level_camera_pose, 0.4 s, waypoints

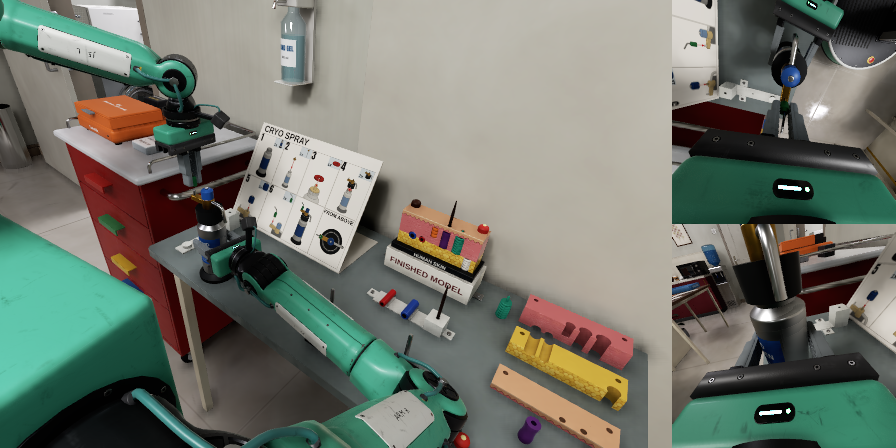R -257 493 694, -72 9 68, 69 0 73, 61. L -288 349 712, 0 100 0, -52 0 -85, 13. Base. Camera 591, 4 53 85, 100 -7 0
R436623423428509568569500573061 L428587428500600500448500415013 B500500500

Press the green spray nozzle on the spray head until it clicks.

R436623423428509568569501573051 L428591428500600500448500415000
